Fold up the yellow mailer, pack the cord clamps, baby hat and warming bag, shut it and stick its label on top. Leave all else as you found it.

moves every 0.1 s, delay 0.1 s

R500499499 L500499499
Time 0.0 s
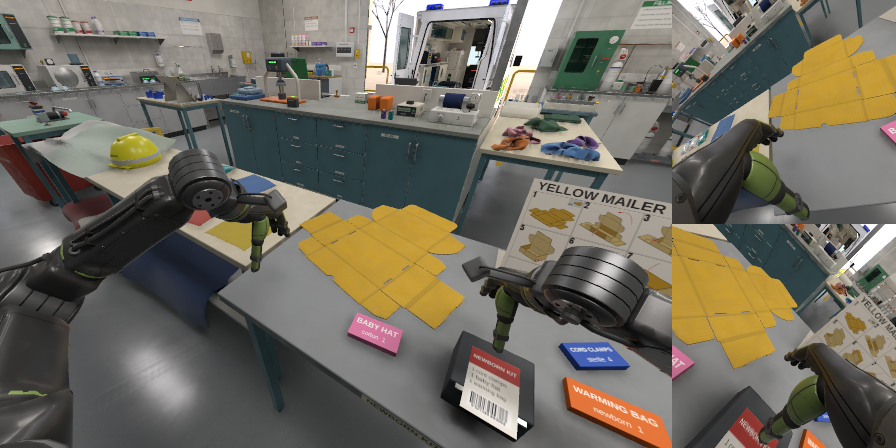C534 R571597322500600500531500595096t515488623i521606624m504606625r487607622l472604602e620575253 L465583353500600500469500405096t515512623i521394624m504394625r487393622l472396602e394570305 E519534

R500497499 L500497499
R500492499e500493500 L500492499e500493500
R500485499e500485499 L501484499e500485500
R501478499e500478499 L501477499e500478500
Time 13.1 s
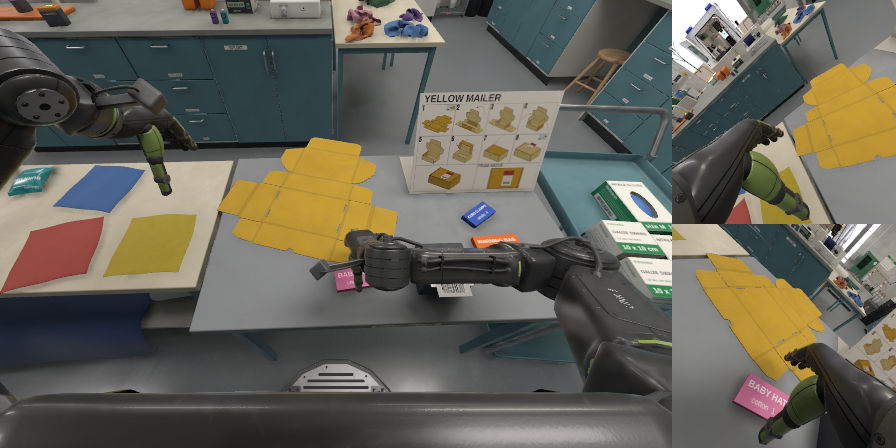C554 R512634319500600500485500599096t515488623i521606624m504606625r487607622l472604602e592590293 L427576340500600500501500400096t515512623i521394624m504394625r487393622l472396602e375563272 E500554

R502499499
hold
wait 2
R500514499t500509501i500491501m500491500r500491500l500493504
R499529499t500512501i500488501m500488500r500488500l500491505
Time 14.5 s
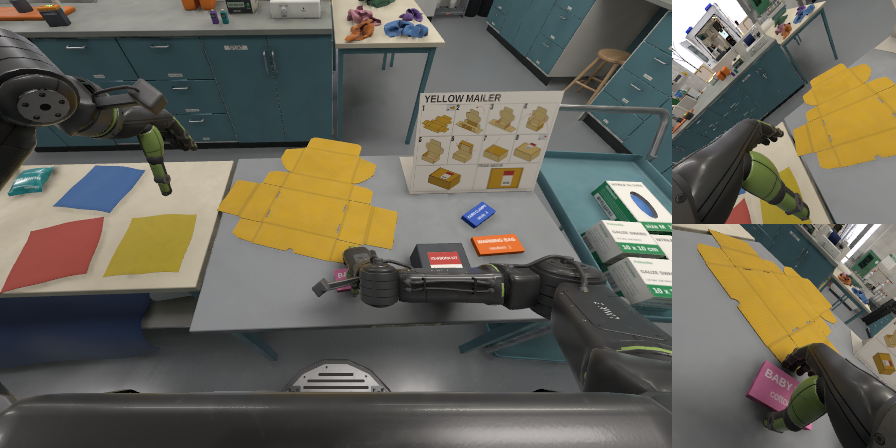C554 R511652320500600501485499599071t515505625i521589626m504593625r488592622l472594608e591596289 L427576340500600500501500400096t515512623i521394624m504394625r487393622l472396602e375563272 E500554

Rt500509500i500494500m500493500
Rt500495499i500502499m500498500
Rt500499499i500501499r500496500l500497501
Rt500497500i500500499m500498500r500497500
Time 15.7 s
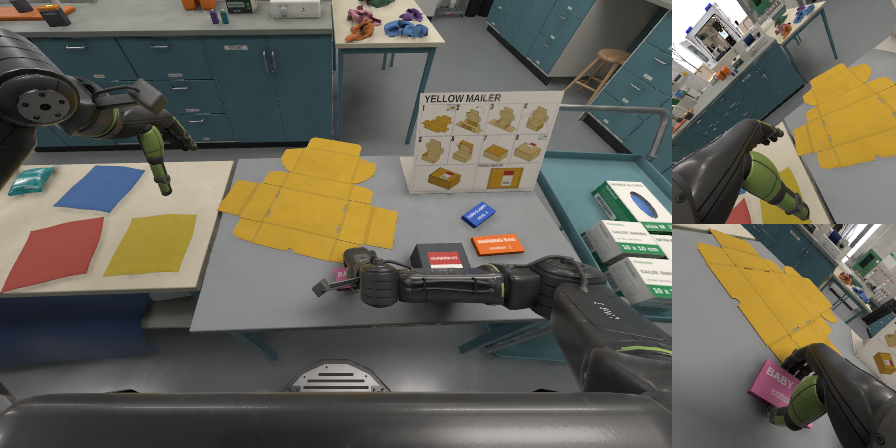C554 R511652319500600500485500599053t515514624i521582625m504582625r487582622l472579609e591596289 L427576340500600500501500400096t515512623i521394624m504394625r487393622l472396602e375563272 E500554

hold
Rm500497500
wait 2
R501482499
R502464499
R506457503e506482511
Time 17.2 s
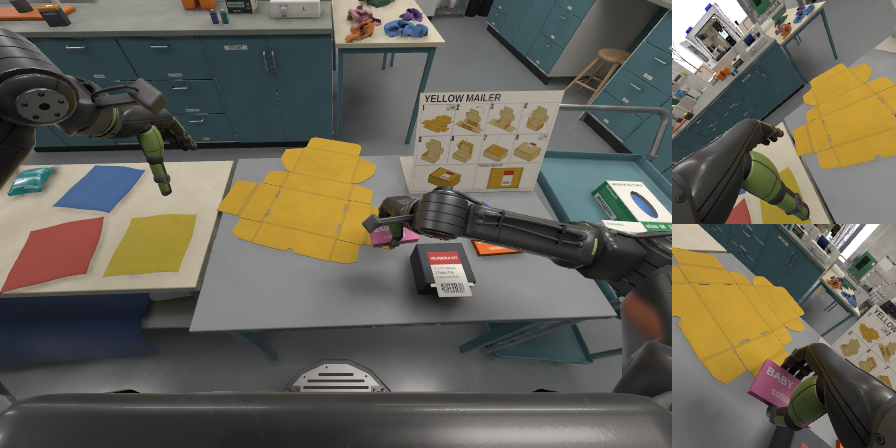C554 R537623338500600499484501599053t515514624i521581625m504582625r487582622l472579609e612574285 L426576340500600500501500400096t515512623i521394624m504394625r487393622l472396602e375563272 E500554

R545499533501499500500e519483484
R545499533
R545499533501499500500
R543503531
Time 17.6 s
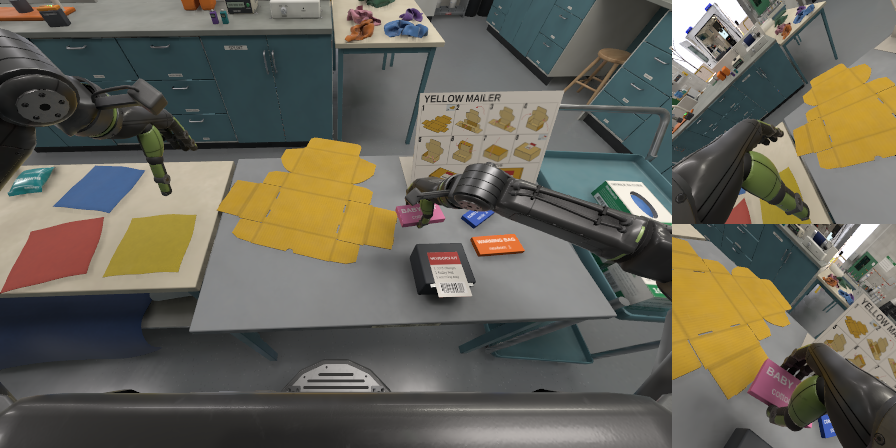C554 R556624353500600500482501598053t515514624i521581625m504582625r487582622l472579609e618569279 L426576340500600500501500400096t515512623i521394624m504394625r487393622l472396602e375563271 E500554

R540509529501499500500
R535521525
R529532521
R521540515
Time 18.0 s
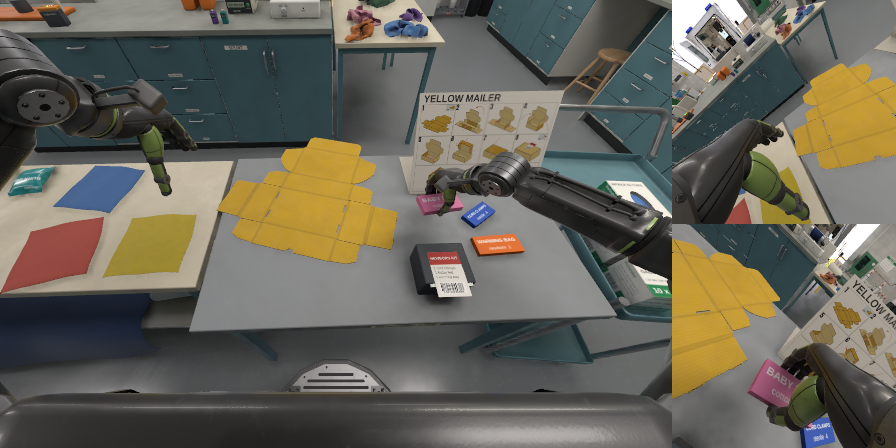C554 R572632364500600500481500598053t515514624i521581625m504582625r487582622l472579609e618570278 L426576340500600500501500400096t515512623i521394624m504394625r487393622l472396602e375563271 E500554

R514542510
R507537504e491512507
R501528501
R499519499
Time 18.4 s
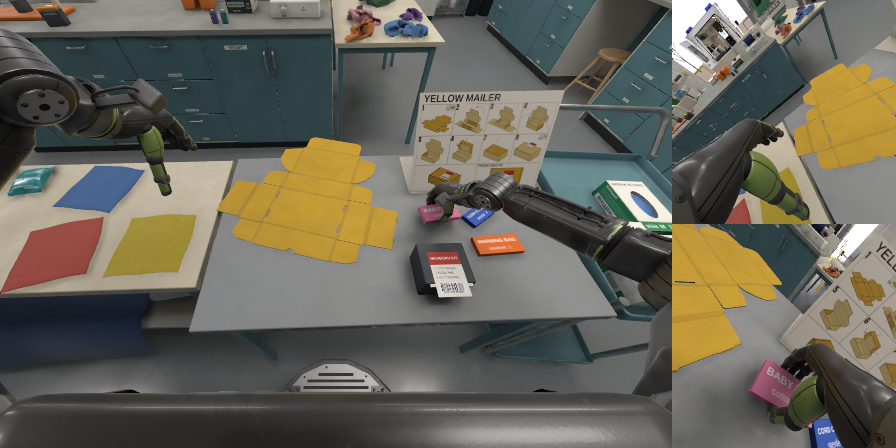C554 R576648367500600500481500598053t515514624i521581625m504582625r487582622l472579609e615575280 L426576340500600500501500400096t515512623i521394624m504394625r487393622l472396602e375563271 E500554

R499513498t500510499i500494500m500498500
R500506499t500503500i500498500m500499500r500499500
Rt500499500i500501500m500501500r500501500l500501500
Rt500497500i500503500m500503500r500504500l500504500
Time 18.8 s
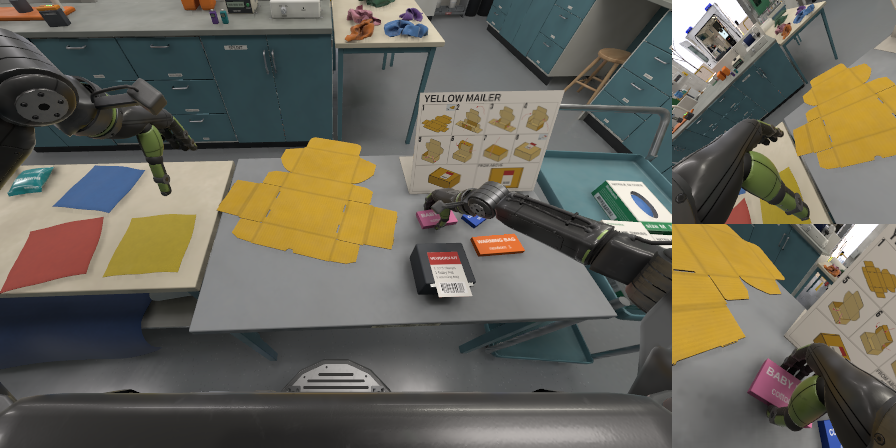C554 R575652367500600500481500598055t515512624i521582625m504583625r487582622l472579609e614577281 L426576340500600500501500400096t515512623i521394624m504394625r487393622l472396602e375563271 E500554

Rt500496500i500504500m500505500r500505500l500505500
hold
Rt500497500m500501500l500506500
hold
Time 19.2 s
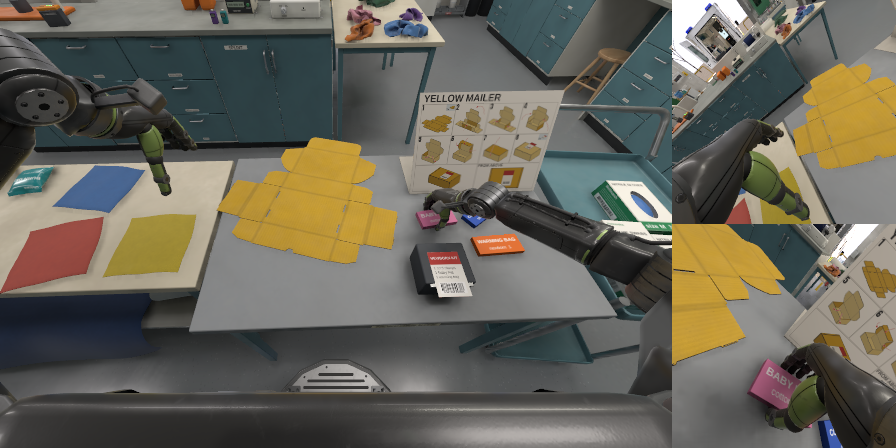C554 R575652367500600500481500598063t515509624i521586625m504587625r487587622l472586609e614577281 L426576340500600500501500400096t515512623i521394624m504394625r487393622l472396602e375563271 E500554

Rt500494500i500505500m500504500r500505500l501506499
Rm500505500l501505498
Ri500504500
hold
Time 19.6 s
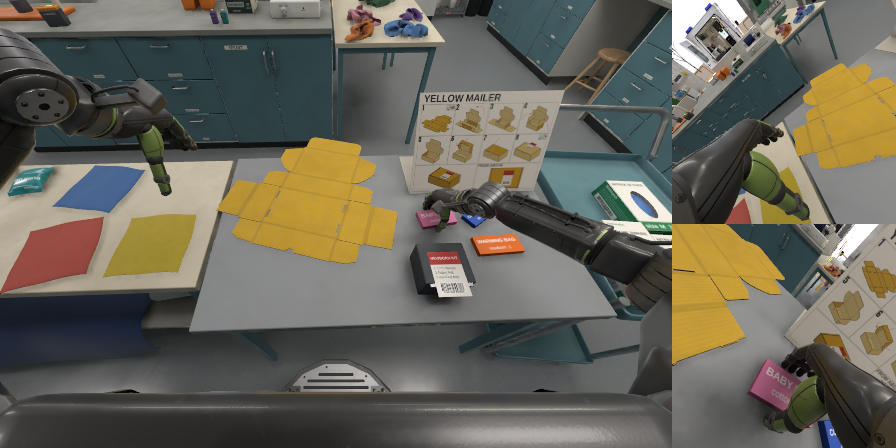C554 R575652367500600500481500598073t515503624i521591625m504591625r487591622l473592608e614577281 L426576340500600500501500400096t515512623i521394624m504394625r487393622l472396602e375563271 E500554

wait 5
R499499499
hold
hold
hold
Lt505497501i500497499m500499500
Lt534476501i501487494m500492499r500497499
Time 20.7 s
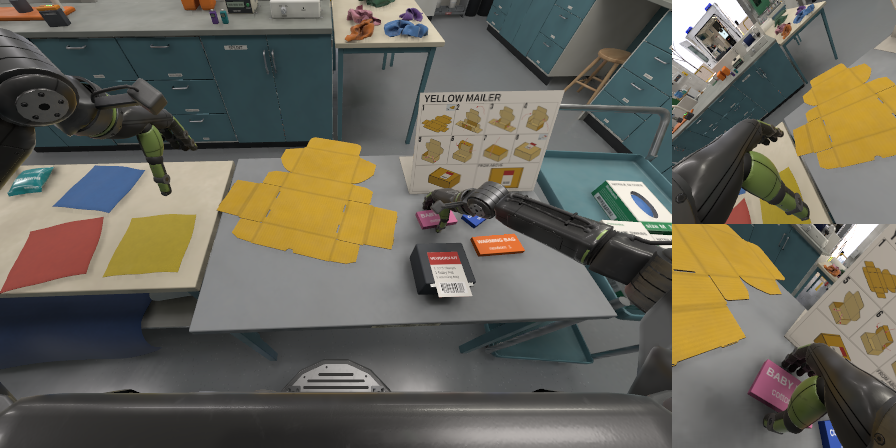C554 R575652367500600500481500598073t515503624i521591625m504591625r487592622l473593607e614577281 L426576340500600500501500400096t515512623i521394624m504394625r487393622l472396602e375563271 E500554

Lt556446489i503478488m500478495r499488496l498496497
Lt551421468i505469477m500465486r497476488l494493495
Lt513414454i504477481m500469484r496473484l491487489
Lt485436462m500482487l491485486
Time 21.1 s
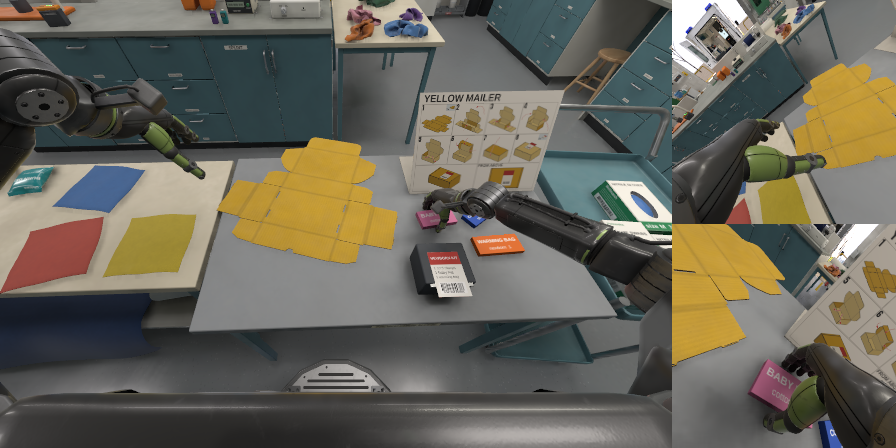C554 R575652367500600500481500598073t515503624i521591625m504591625r487592622l473593607e614577281 L426576340500600500501500400065t578446604i525367608m504363616r485374614l468393600e375563271 E500554

Lt479466478i501494493m500490491r498490492l494489489
Lt487489494m501493493r499492492
Lt493497500i501496495l498496496
R500489499 L508507500499504501500m500498498l498495494
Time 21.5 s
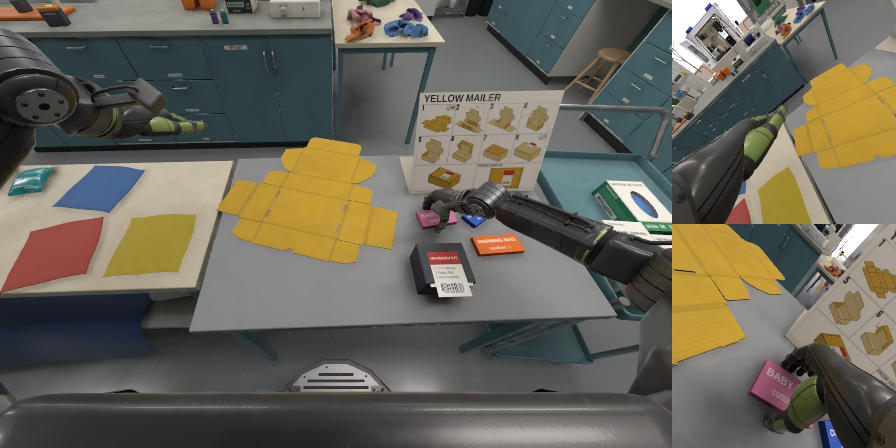C554 R575652367500600500481500598073t515503624i521591625m504591625r487592622l473593607e614577281 L426576340500600500501500400028t558397574i526362603m504348603r483357600l462382591e375563271 E500554

R499472498500499500500 L523521501496511503500l499496495
R495467498501496501500 L534531502493516504500t499499499i500496496
R489478498502491501500 L538533503493517504500
R484490496502487501500 L538534503493517504500i500497496
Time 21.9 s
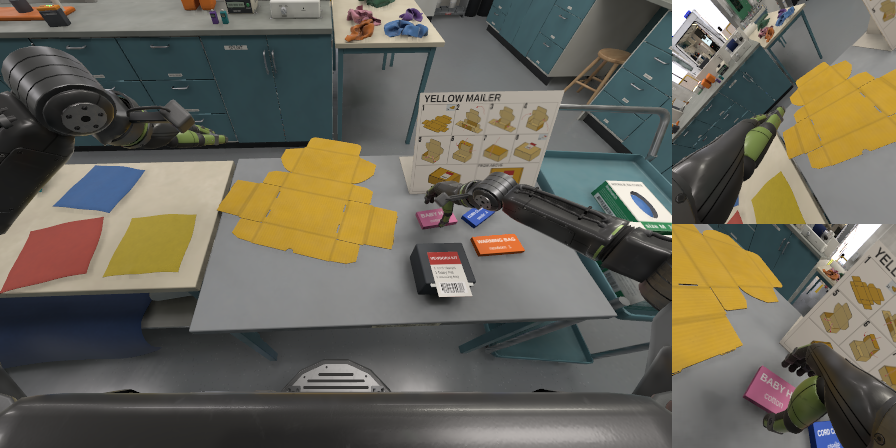C554 R574643367499600501477499597073t515503624i521591625m504591625r487592622l473593607e616573280 L437586341495600493484492402028t556396574i526360601m504347602r483355598l461380589e381568279 E500554

R481497496502485501500 L537534502493517504500i501497496
R479500496503484502500 L537533502493517504500
R478501495503483502500 L537533502494517504500
R478501495502483501500 L537534502494517503500
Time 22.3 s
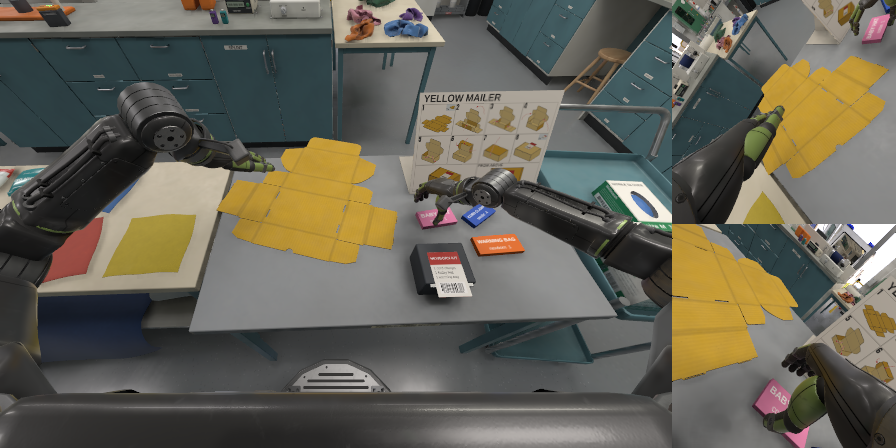C554 R565642365497600504455495589073t515503624i521591625m504591625r487592622l473593607e615573281 L452601342486598484461480410028t555396574i527358600m504347602r483355598l461380589e392575289 E500554

R478500495502484501500 L537534502493517503500i500497496
R478500495503484502500 L537534502493517504500
R479501495503483502500 L537533502494517504500
R478501496502483502500 L537533502494517504500i500497496
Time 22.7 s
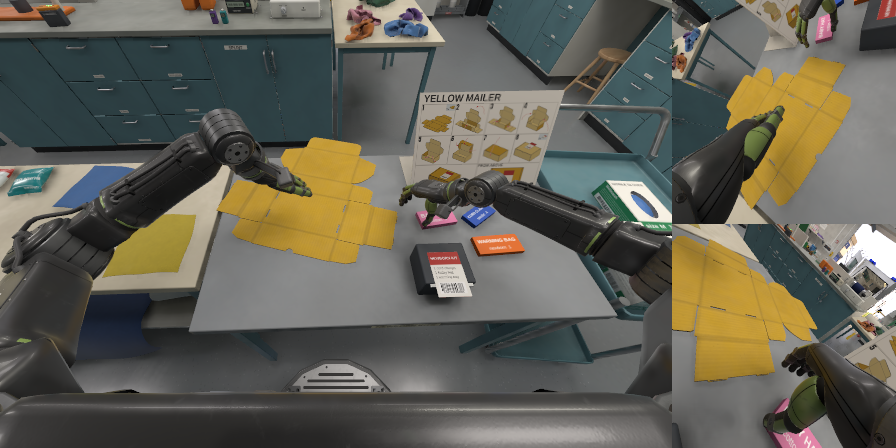C554 R555643364493600506435491575073t515503624i521591625m504591625r487592622l473593607e613575283 L468616343476595479441468426028t555396574i527358599m504347602r483355598l461380589e405581297 E500554

R478501496502483501500e489506510 L537534502493517504500
R478501496503483501500e489506509 L536535501493517503500
R478500496503483501500 L534535501494516503500i500498497
R482500496502487501500 L526536500496512502500i500497496
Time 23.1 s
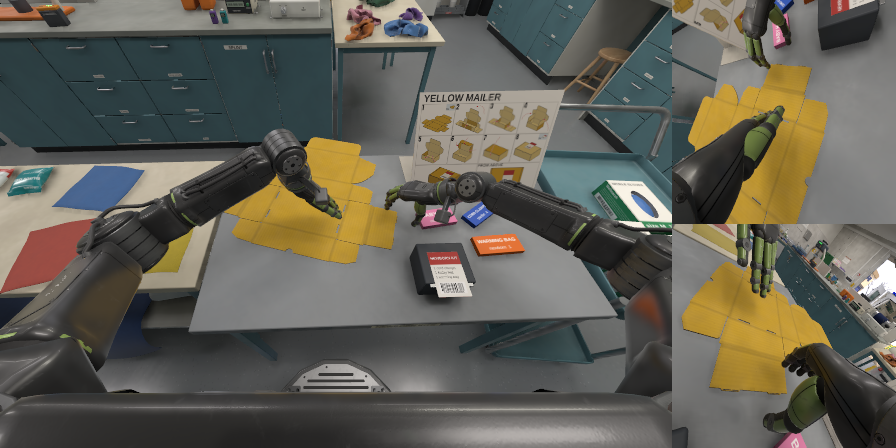C554 R546644362489599506418487556073t515503624i521591625m504591625r487592622l473593607e608578287 L483631344464590476427457447029t555396574i526358599m504347602r483355598l461380589e422585303 E500554

R491499497 L513538499498506501500i500498497
L502533499500502500500i501497496
L497521497i501498498
L495512497i501497496
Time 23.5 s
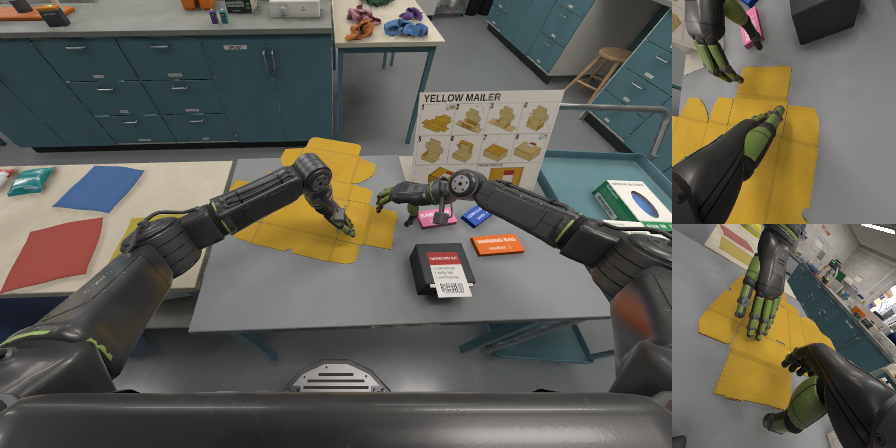C554 R542644362488599507414486549073t515503624i521591625m504591625r487592622l473593607e607579287 L488646344460589477424454455029t555396574i527358599m504346602r483355598l461380589e427590301 E500554

L494511497m501500500
L495511497i500499499m500501501
Li500501501
Lm499503504
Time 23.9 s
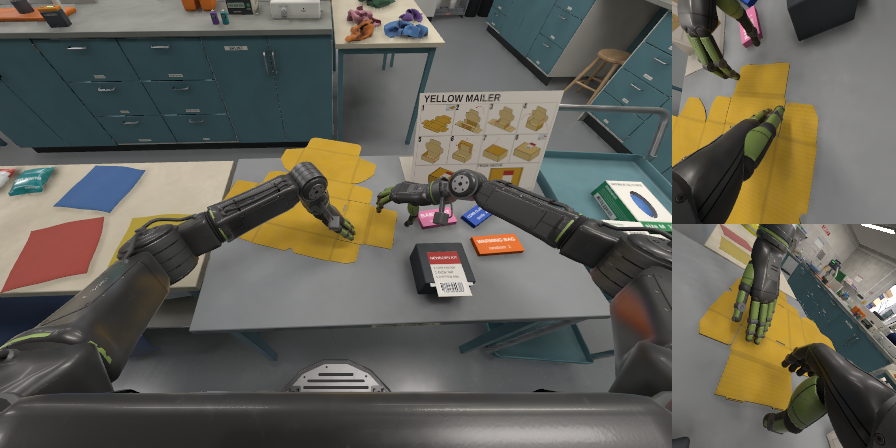C553 R543644362488599507414486549073t515503624i521591625m504591625r487592622l473593607e607579288 L488648345463591480422458454032t555396574i527355595m505343598r483355598l461380589e425592301 E500554

Lm499504505
Lm499505506
hold
Lm499505506
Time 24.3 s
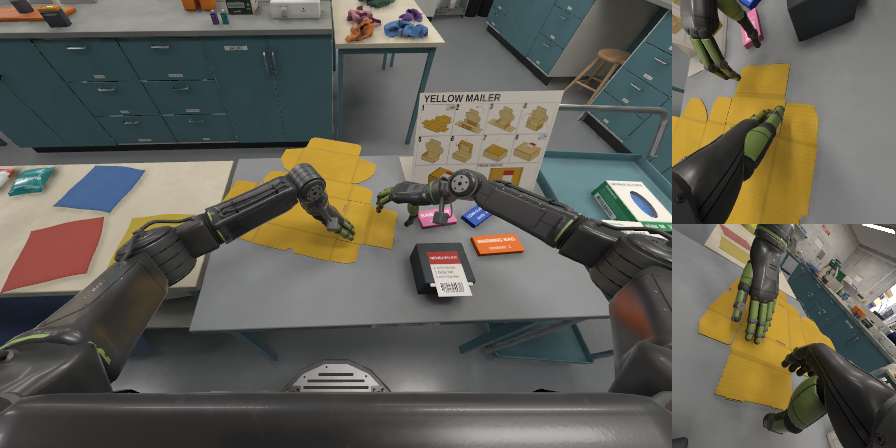C554 R543644362488599507414486549073t515503624i521591625m504591625r487592622l473593607e607579288 L488649345464591480421459453030t555396574i527357597m505345600r483355598l461380588e425592300 E500554

R500500500 Lm498505506
Lm498506506
R500500500 Lm498506506
R500499500 Lm498506507
hold
Rl500497501
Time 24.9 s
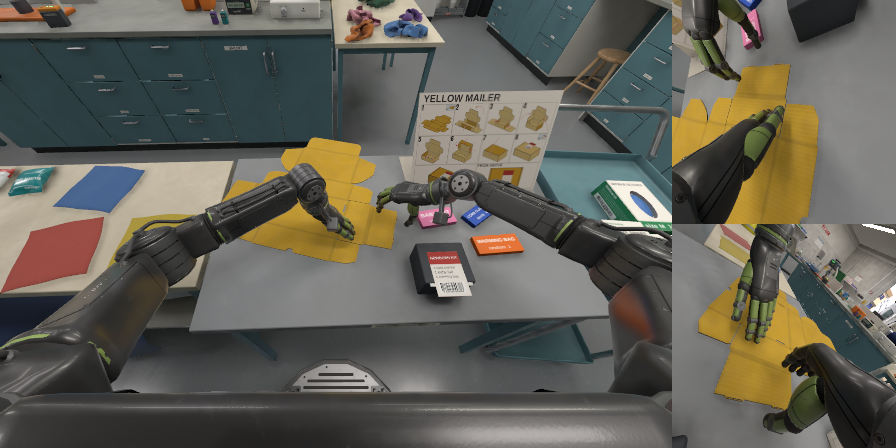C554 R543644362488599507414486549073t515503624i521591625m504591625r487592622l473593607e607579288 L488648345465591481421460454030t555396574i527357597m504346601r483355598l461379588e425592300 E500554

Rt500498500i499503500m500494499r500499500 Lm499506507
Rt500494500i498507500m500477491r500484497l501493502 Lm499507507
Rt500489500i496511499m501457470r501458480l504468499
Rt500488499i495511498m502462456r502453455l507450479
Rr502471452l505458457 Lm498507508
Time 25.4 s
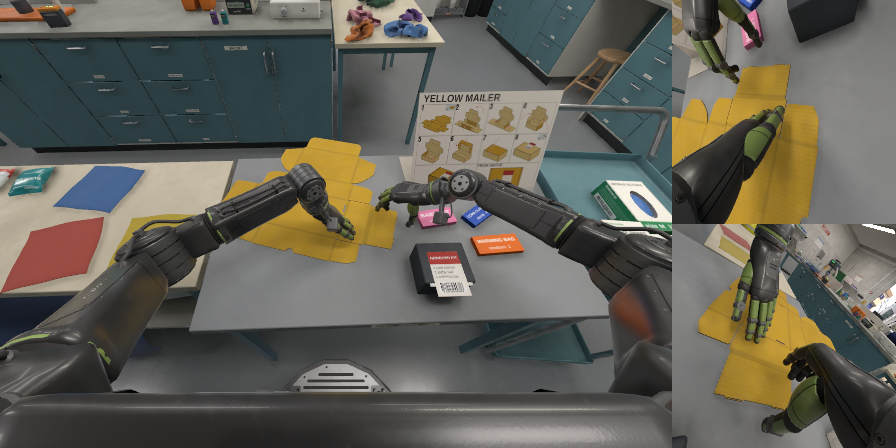C554 R543644362488599507414486549070t515493624i518601625m505555604r488558609l475568609e607579288 L488648345465592481421460454029t555396574i527357597m505346601r483355598l461379588e425592300 E500554

Rm501495483r501491472l502482457
Rm501498493l500498476 Lm498508508
Rt500499500m500500495r501500498
Rr501500498l501500498
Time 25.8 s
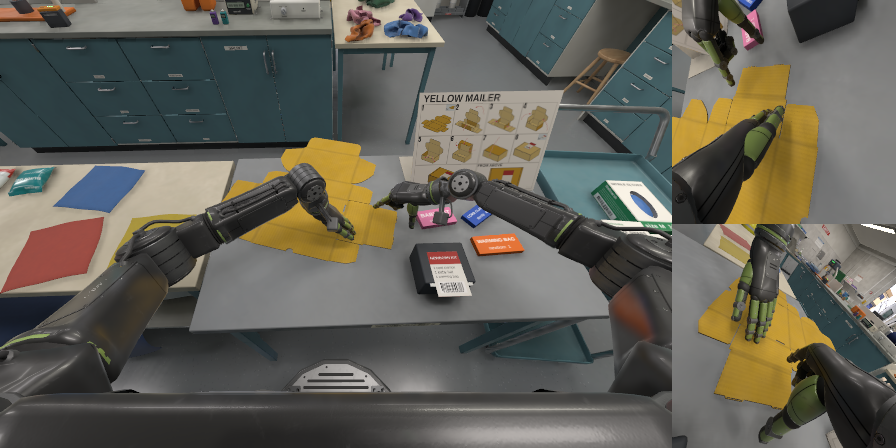C554 R543644362488599507414486549071t515488623i515606624m506543577r490540571l479538563e607579288 L488648345465592481421460454029t555396574i527357597m504346601r483355598l461379588e425592300 E500554

Rr500500498 Lm499508509
Rr500500498l500501499
Rr500500498
Rr500500498l500501499
Rr500500498
Rt500510502i500486502l500501499 Lm499508509
R499500500t500514502i500482499 L495509497
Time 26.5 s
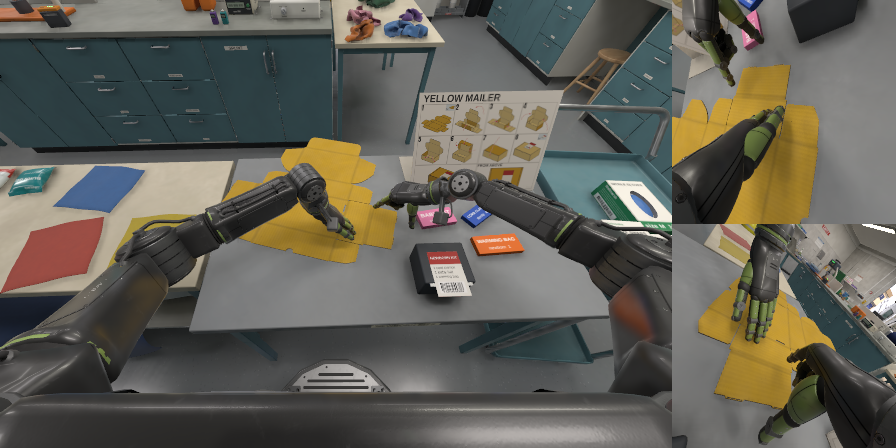C554 R543644362488599507414486549071t515488623i515605624m506544574r490540566l479539560e607579288 L488648345465592481421460454029t555396574i527357597m504346602r483355598l461379588e425592300 E500554

R499501499t500514501i500485496
R499501499t500508500i500487484 L494509496m499507508
R499501499i501489485 L495509496m499508508
R499502500t500501497i500497493 Lm499509509
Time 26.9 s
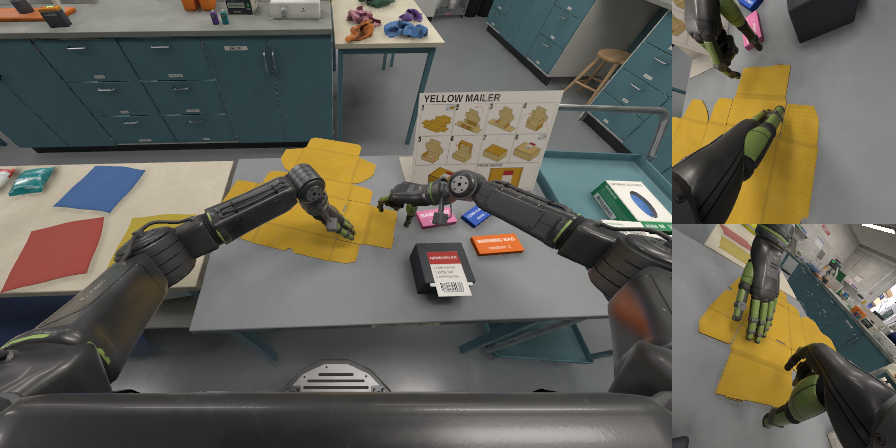C554 R543644362488599507414486549043t515504625i515580614m506544574r490540566l478539560e607579288 L488649345465592481421460453030t555396574i527357597m505345601r483355598l461379588e424592300 E500554

Rt500506492i500498496
R499501499t500511484
R498501499t501510484
Rt500507496i500496499l500500499 Lm498509509
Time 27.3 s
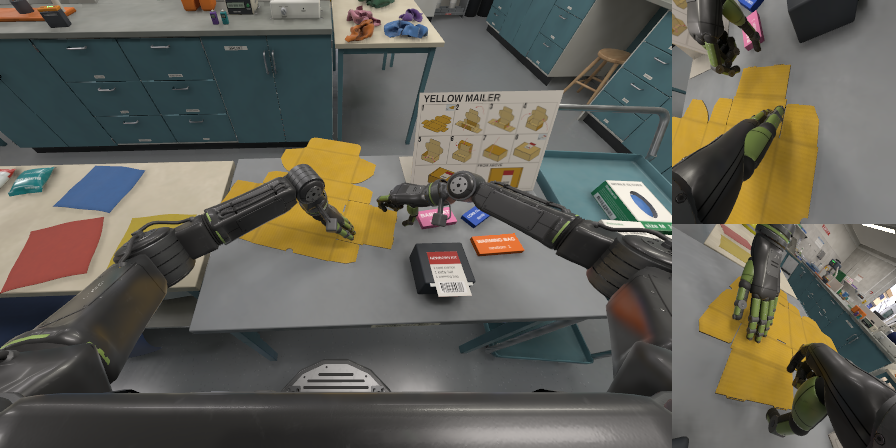C554 R542645362488599507414486549032t516514613i516577607m506544574r490540566l478539560e606580288 L488649345466592481421461453029t555396574i527357597m505346601r483355598l461379588e424592300 E500554

R499501499t499496503i500500501l501500500
R499501499t500500499i500499500 Lm498509510
R499501499t501509495i501493498m500500498r500501498l500500498
R499501500t501503495i500501500m501500500r500501500l500499500 Lm498510510
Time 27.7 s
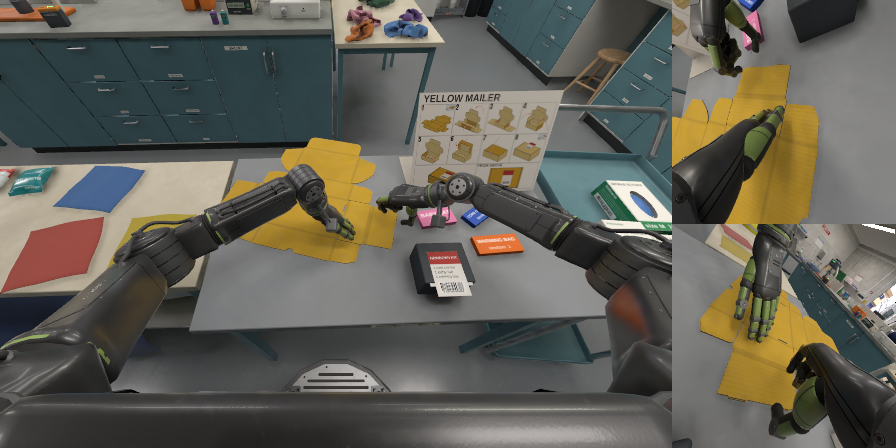C554 R542646362488599507414486549029t516516610i516575607m506544574r490540566l479539560e606580288 L488649345466592481421461453030t555396574i527357597m504346601r483355598l461379588e424592300 E500554

R499501500t500497500r500500501 Lm498509509
R499501499t500497499m500500501l500500501
R499502499t500499499 Lm499510510
R499505499
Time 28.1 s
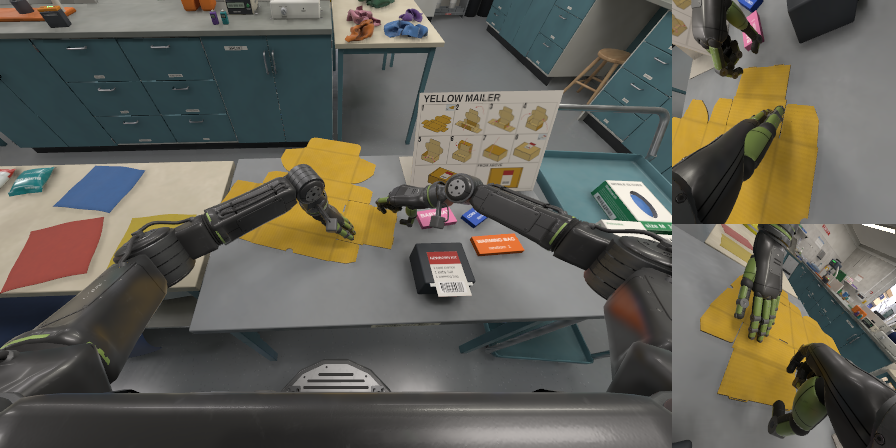C554 R542647362488599507414486549028t516517608i516576608m506544574r490540566l479539560e606581288 L488649345466592481421461453029t555396574i527357597m504346601r483355598l461379588e424592300 E500554

R498509500
R499514500
R499517500
R498516500 Lm499510511
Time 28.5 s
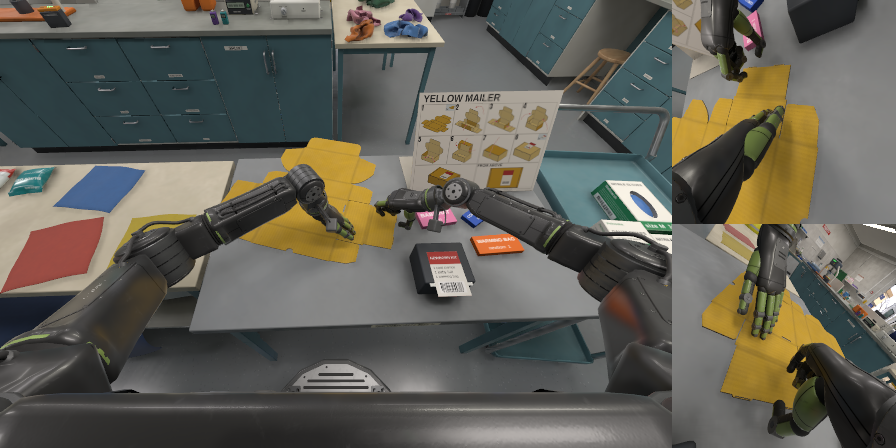C554 R542652362488599507414486549028t516517607i516576608m506544574r490540566l478539560e604584288 L488649345466592481421461453029t555396574i527357597m504346601r483355598l461379588e424592300 E500554

R499515500
R499513500
R497511500 Lm499510510
R493510500 Lm499511510
